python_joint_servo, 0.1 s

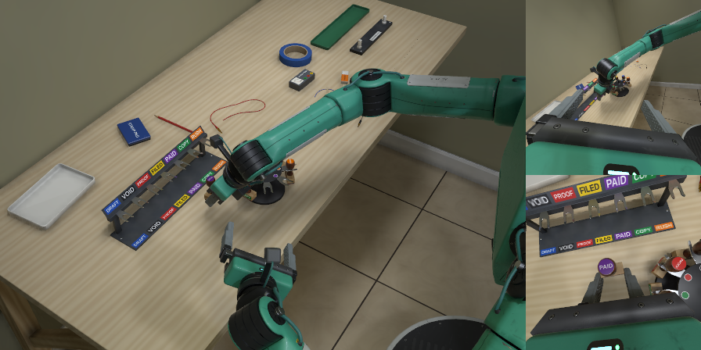R joints 79 6 -86 66 -132 81 79, 773 7 72, 50 -14 -85, -28 -96 0, 39. L joints 26 45 0 110 -69 71 -67, 569 265 277, 32 -93 -20, -88 -21 -42, 110. Torso joints 585. Camera 333 922 1129, 24 -68 -70, -94 -33 0
right.servo_j([1.375, 0.111, -1.498, 1.160, -2.310, 1.413, 1.381])
right.gripper.move(0.039)
left.servo_j([0.454, 0.778, -0.002, 1.915, -1.210, 1.232, -1.168])
left.gripper.move(0.110)
torso.move(0.585)

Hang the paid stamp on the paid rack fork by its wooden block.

right.servo_j([1.374, 0.120, -1.487, 1.030, -2.294, 1.312, 1.261])
right.gripper.move(0.029)
